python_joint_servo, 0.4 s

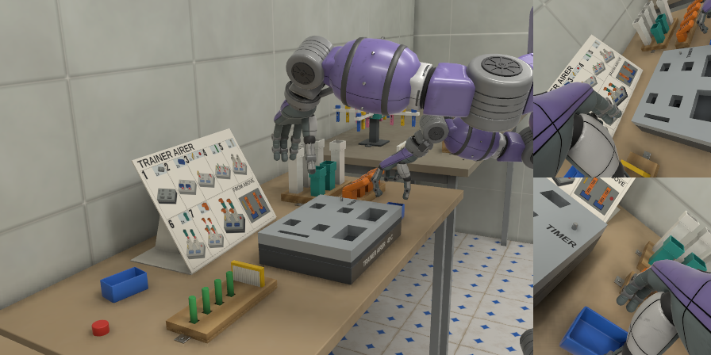R joints 20 24 -6 114 5 -77 32, 453 -271 83, 0 0 -100, 95 -30 0, 62, tips 15 8 125, 24 85 126, 6 85 126, -10 40 66. L joints 97 39 -58 57 95 -76 -47, 628 238 302, 0 0 -100, -51 86 0, 96, tips 15 12 123, 21 -106 124, 4 -106 125, -13 -107 122. Torso joints 470. Base. Camera 450 1260 563, 22 -94 -27, -97 -22 -4
right.servo_j([0.346, 0.417, -0.102, 1.994, 0.093, -1.340, 0.554])
right.gripper.move(0.062)
right.move_thumb(0.015, 0.008, 0.125)
right.move_index(0.024, 0.085, 0.126)
right.move_middle(0.006, 0.085, 0.126)
right.move_ring(-0.010, 0.040, 0.066)
left.servo_j([1.687, 0.684, -1.021, 0.997, 1.656, -1.332, -0.827])
left.gripper.move(0.096)
left.move_thumb(0.015, 0.012, 0.123)
left.move_index(0.021, -0.106, 0.124)
left.move_middle(0.004, -0.106, 0.125)
left.move_ring(-0.013, -0.107, 0.122)
torso.move(0.470)
base.move(0.000, 0.000, 0.000)

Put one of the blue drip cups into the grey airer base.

right.servo_j([0.325, 0.398, -0.116, 1.911, 0.065, -1.240, 0.559])
right.move_ring(-0.010, 0.041, 0.066)
